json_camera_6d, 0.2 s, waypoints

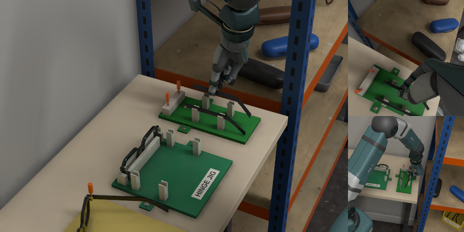R 84 -56 1214, -42 88 23, 51 2 86, 0, tips 15 41 124, 16 54 126, 6 44 66. Camera 775, -3 -79 -62
{"arm": {"position": [0.084, -0.056, 1.214], "rotation": [-0.750, -0.481, 0.454, 0.506, 0.023, 0.862], "gripper": 0.000, "thumb": [0.015, 0.041, 0.124], "index": [0.016, 0.054, 0.126], "middle": [0.006, 0.044, 0.066]}}

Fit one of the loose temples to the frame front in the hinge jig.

{"arm": {"position": [0.068, -0.048, 1.185], "rotation": [-0.750, -0.479, 0.457, 0.507, 0.029, 0.862], "gripper": 0.000, "thumb": [0.016, 0.050, 0.120], "index": [0.018, 0.044, 0.122], "middle": [0.006, 0.044, 0.064]}}
